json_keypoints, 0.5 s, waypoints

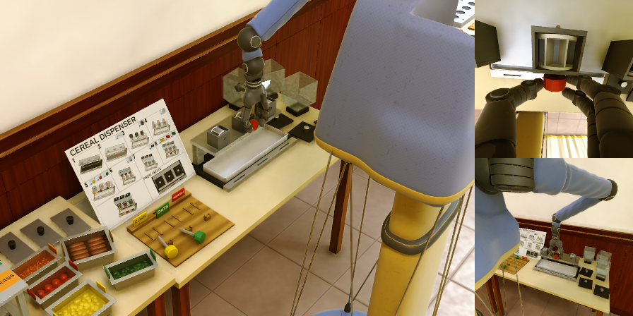R 641 -206 177, -1 -5 -100, 1 -100 5, 35, tips 0 -30 176, 15 30 178, -15 27 177. Base. Camera -559 1402 1522, 50 -62 -60, -78 -63 1
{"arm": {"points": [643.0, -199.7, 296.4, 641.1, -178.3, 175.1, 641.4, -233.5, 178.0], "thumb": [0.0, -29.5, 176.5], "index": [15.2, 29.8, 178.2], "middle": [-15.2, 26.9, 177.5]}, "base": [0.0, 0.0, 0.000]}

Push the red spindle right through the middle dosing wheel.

{"arm": {"points": [644.0, -185.9, 295.0, 641.4, -184.3, 173.3, 642.0, -224.8, 179.6], "thumb": [0.0, -26.4, 175.4], "index": [15.2, 25.1, 177.2], "middle": [-15.2, 28.0, 177.2]}, "base": [0.0, -0.1, -0.001]}
